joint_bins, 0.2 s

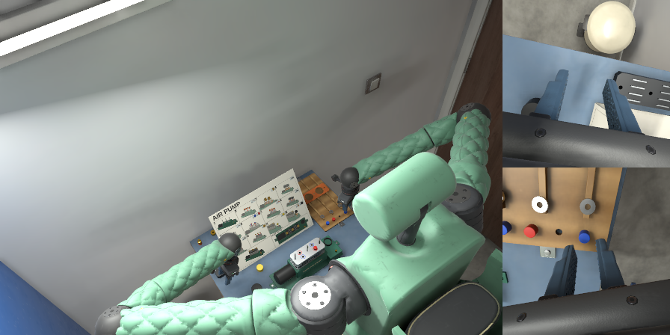R joints 70 61 -111 120 -121 63 48, 540 -303 58, 0 0 -100, 34 -94 -1, 24. L joints 78 60 -115 125 -123 80 -16, 535 337 124, 0 27 -96, 100 0 0, 42. Torso joints 896. Base. Camera -205 496 1636, 58 -28 -76, -53 -84 -10

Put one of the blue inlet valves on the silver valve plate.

127 127 128 127 127 127 128 55 128 128 128 128 128 128 128 97 128 128 128 128
